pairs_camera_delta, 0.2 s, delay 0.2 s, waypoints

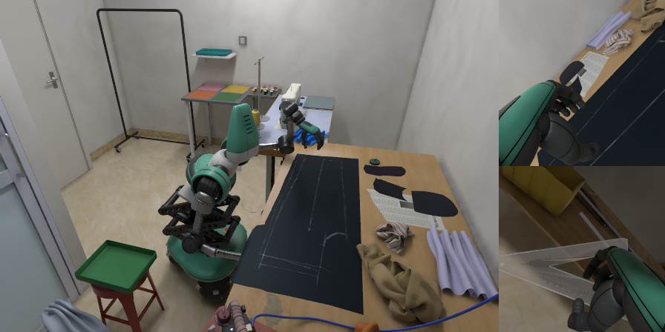R 136 604 1553, 1 86 51, 100 2 -6, 20, tips 16 22 107, 17 70 108, 6 45 64, -10 42 57, -22 41 52. L 325 -100 1590, 18 90 39, -81 -9 58, 57, tips 15 -10 124, 21 -82 126, 4 -83 125, -13 -83 121, -28 -85 109. Base. Camera 1731, -1 -86 -51

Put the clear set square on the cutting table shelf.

R: position x=+44 y=-9 z=+25 rotation rx=-0.1 ry=+7.7 rz=+4.3 grip=-15 thumb thumb_x=-1 thumb_y=+2 thumb_z=-1 index index_x=+1 index_y=-4 index_z=-2 middle middle_x=+0 middle_y=+0 middle_z=+0 ring ring_x=+0 ring_y=-1 ring_z=+0 little little_x=+1 little_y=-1 little_z=+1 | L: position x=+1 y=+1 z=+0 rotation rx=+0.1 ry=-0.3 rz=+0.5 grip=-1 thumb thumb_x=+0 thumb_y=+0 thumb_z=+0 index index_x=+1 index_y=+0 index_z=+0 middle middle_x=+0 middle_y=+0 middle_z=+0 ring ring_x=+0 ring_y=+0 ring_z=+0 little little_x=+0 little_y=-1 little_z=+0 | base forward=+0 left=+0 turn_left=+0.1
